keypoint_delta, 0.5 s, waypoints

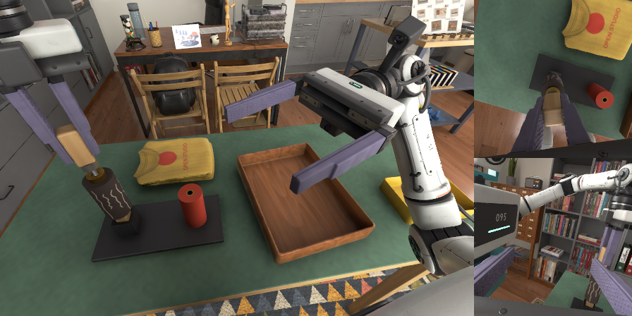R 31 161 201, -86 7 -51, -51 -4 86, 128. L -246 220 252, 0 100 0, 82 0 57, 25. Base. Head -22 43. Camera 472, 0 69 73, 100 0 0

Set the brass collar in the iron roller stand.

L500487500479501485521501514 B500500500
